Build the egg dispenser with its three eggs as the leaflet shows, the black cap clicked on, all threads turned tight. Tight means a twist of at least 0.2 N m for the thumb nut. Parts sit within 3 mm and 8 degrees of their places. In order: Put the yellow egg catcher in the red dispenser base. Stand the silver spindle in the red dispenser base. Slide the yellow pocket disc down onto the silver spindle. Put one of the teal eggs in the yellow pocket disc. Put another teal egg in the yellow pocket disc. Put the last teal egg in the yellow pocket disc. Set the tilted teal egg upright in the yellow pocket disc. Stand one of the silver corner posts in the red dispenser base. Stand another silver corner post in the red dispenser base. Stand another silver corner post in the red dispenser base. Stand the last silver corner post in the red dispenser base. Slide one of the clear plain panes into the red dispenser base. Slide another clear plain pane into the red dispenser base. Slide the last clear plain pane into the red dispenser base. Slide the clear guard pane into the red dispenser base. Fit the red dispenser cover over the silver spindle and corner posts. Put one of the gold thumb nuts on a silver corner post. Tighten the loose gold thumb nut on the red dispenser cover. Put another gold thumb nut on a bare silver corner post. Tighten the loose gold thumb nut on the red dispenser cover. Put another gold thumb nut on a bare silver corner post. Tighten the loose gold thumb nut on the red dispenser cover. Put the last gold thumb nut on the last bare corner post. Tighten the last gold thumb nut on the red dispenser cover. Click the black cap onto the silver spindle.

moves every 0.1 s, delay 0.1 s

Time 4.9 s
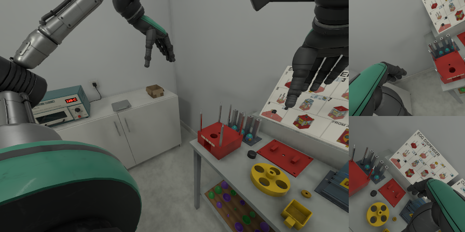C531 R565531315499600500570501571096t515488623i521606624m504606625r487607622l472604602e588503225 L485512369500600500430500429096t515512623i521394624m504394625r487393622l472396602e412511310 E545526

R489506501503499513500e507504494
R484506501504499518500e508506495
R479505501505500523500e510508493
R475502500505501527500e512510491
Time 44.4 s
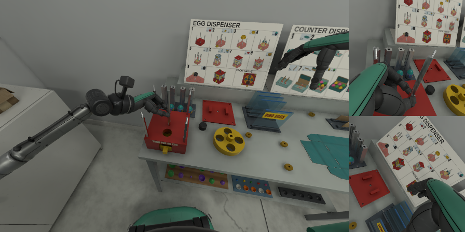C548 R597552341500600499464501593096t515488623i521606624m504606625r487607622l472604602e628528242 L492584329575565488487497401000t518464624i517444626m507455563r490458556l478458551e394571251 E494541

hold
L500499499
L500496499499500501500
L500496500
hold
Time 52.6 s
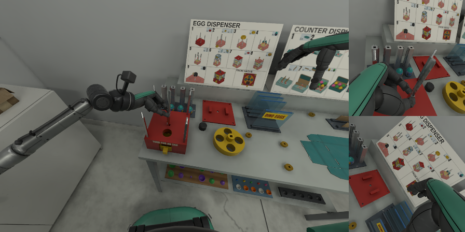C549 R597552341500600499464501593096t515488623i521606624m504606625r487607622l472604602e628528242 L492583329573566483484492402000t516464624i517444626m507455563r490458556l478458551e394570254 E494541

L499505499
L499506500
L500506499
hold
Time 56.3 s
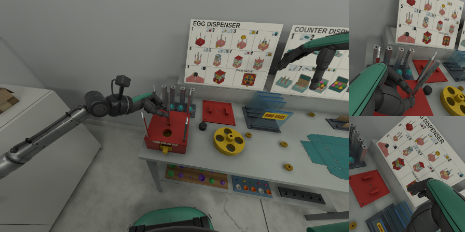C548 R597552341500600499464501593096t515488623i521606624m504606625r487607622l472604602e628528242 L492583328578561487488495401000t515463624i517444626m507455563r490458556l478458551e393571250 E494541

hold
L501500500498500499500
L501500500496500499500
hold
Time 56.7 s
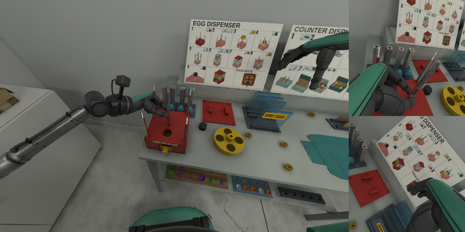C549 R597552341500600499464501593096t515488623i521606624m504606625r487607622l472604602e628528242 L492583328578561487488494401000t515463624i517444626m507455563r490458556l478458551e393571250 E494541

L500500500
L500500500499500500500
hold
hold
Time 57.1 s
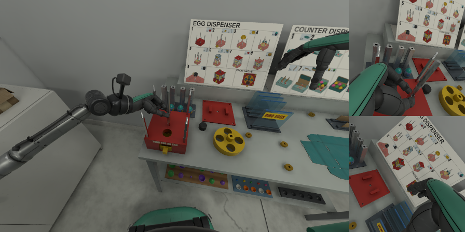C549 R597552341500600499464501593096t515488623i521606624m504606625r487607622l472604602e628528242 L492583328579560484488491401000t515463624i517444626m507455563r490458556l478458551e393571251 E494541

L500501500
L499503500500500499500
L499505500
L499505500
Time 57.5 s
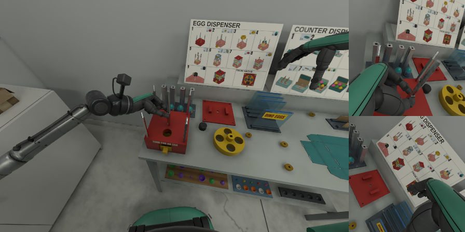C549 R597552341500600499464501593096t515488623i521606624m504606625r487607622l472604602e628528242 L492584328579559484487490401000t515463624i517444626m507455563r490458556l478458551e393572250 E494541

hold
hold
hold
L500500499
L500496499
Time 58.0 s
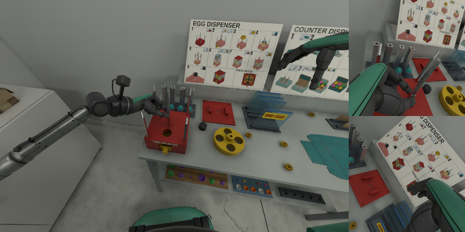C548 R597552341500600499464501593096t515488623i521606624m504606625r487607622l472604602e628528242 L492584328580559485487491401000t516464624i517444626m507455563r490458556l478458551e393572250 E494541

L500496500
L500497500
hold
hold
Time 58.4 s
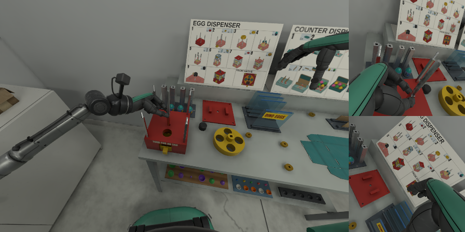C549 R597552341500600499464501593096t515488623i521606624m504606625r487607622l472604602e628528242 L492583328579559484487490401000t515464624i517444626m507455563r490458556l478458551e393572250 E494541

L500499500501499499500
L500500500t503486495
L500500499501499499500
hold
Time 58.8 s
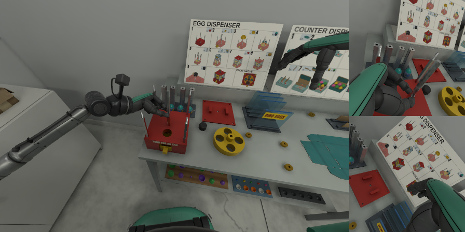C549 R597552341500600499464501593096t515488623i521606624m504606625r487607622l472604602e628528242 L492583328580558485488491401000t515464624i517444626m507455563r490458556l478458551e393572250 E494541

L500499500
hold
hold
hold
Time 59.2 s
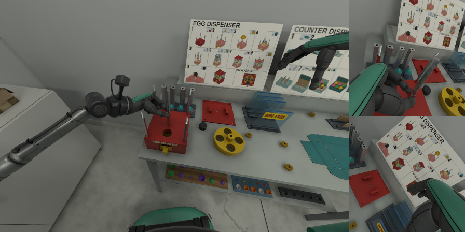C549 R597552341500600499464501593096t515488623i521606624m504606625r487607622l472604602e628528242 L492583328580558486489492401000t516464624i517444626m507455563r490458556l478458551e393572250 E494541

L500500500502500500500
L500500500503500500500
hold
L500500499501499500500
hold
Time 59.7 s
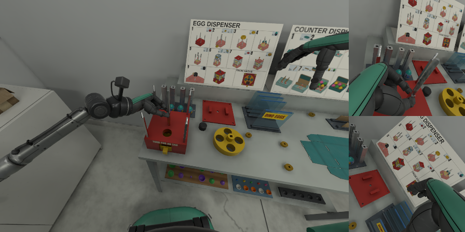C549 R597552341500600499464501593096t515488623i521606624m504606625r487607622l472604602e628528242 L492584328580559488489494401000t516464624i517444626m507455563r490458556l478458551e393572249 E494541

hold
L499501500
L499503500
L500505500
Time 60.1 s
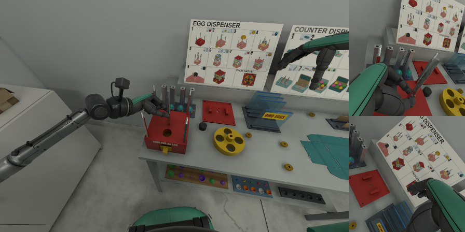C549 R597552341500600499464501593096t515488623i521606624m504606625r487607622l472604602e628528242 L492584328580559489490495401000t516464624i517444626m507455563r490458556l478458551e393572249 E494541

L500506499
L500505499500500500500
hold
hold
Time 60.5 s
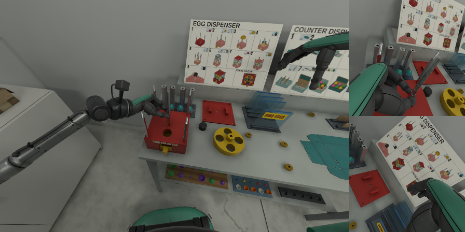C548 R597552341500600499464501593096t515488623i521606624m504606625r487607622l472604602e628528242 L492585328581558489490496401000t518463624i517444626m507455563r490458556l478458551e393573248 E494541

L500500500t499486495
L500496499
L501496499
hold
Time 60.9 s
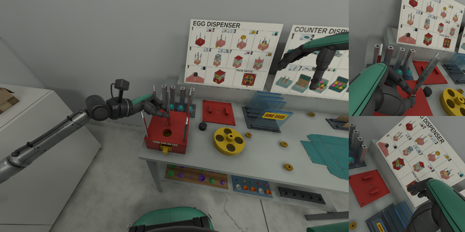C549 R597552341500600499464501593096t515488623i521606624m504606625r487607622l472604602e628528242 L492584328580558489490495401000t516463624i517444626m507455563r490458556l478458551e393573248 E494541

hold
hold
L500499501
L501498502499500500500
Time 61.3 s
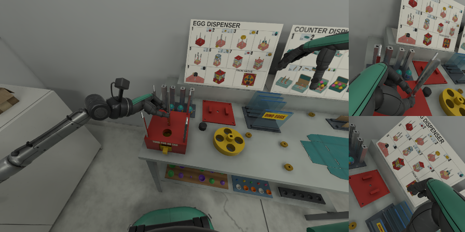C548 R597552341500600499464501593096t515488623i521606624m504606625r487607622l472604602e628528242 L492584328580558489490495401000t516463624i517444626m507455563r490458556l478458551e393573248 E494541

hold
hold
L500500499
hold
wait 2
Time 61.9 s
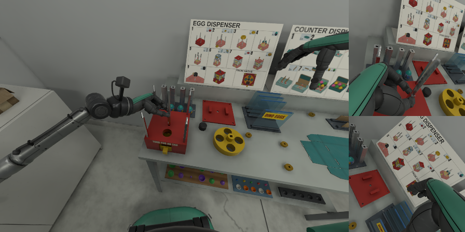C549 R597552341500600499464501593096t515488623i521606624m504606625r487607622l472604602e628528242 L492583328580558488490494401000t516463624i517444626m507455563r490458556l478458551e393573249 E494541

L500500499499500500500
hold
hold
L500499500
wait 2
L500500500501500501500
hold
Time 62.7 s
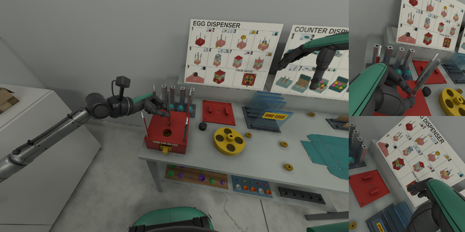C549 R597552341500600499464501593096t515488623i521606624m504606625r487607622l472604602e628528242 L492583328580558488490493401000t516463624i517444626m507455563r490458556l478458551e393572249 E494541

hold
L500501500
L500503500
L500506500t502487495i502516493
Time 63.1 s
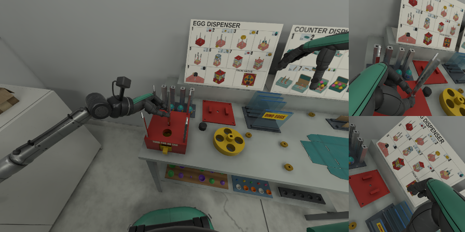C549 R597552341500600499464501593096t515488623i521606624m504606625r487607622l472604602e628528242 L492584328580559488490494401000t516463624i517444626m507455563r490458556l478458551e393573249 E494541

L500506500
hold
L500501500500499500500
hold
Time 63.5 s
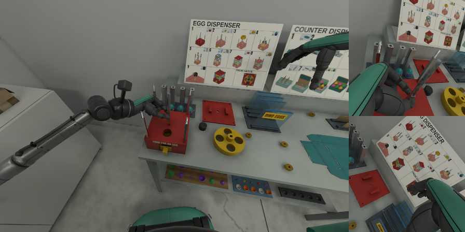C549 R597552341500600499464501593096t515488623i521606624m504606625r487607622l472604602e628528242 L492586328580559488490494401000t516464624i516445625m507455563r490458556l478458551e394573249 E494541

hold
L500502500
L500506500
L499508500
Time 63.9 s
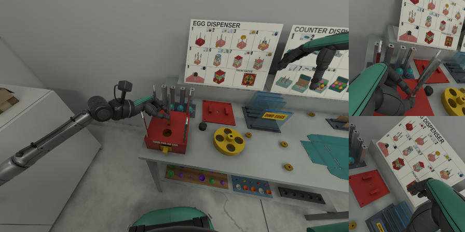C549 R597552341500600499464501593096t515488623i521606624m504606625r487607622l472604602e628528242 L492587328580559489490494401000t516464624i516445625m507455563r490458556l478458551e394573249 E494541

L499507500
hold
hold
hold
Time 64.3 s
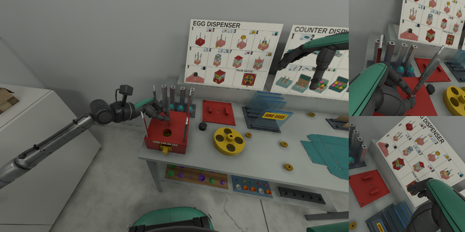C549 R597552341500600499464501593096t515488623i521606624m504606625r487607622l472604602e628528242 L492589329580559489490494401000t516465624i516445625m507455563r490458556l478458551e394574248 E494541

Lt500493498i501507498
Lt500499500i500501500
Lt500501500i500499500
Lt500502500i500499500
L500501500t500502500i500498500
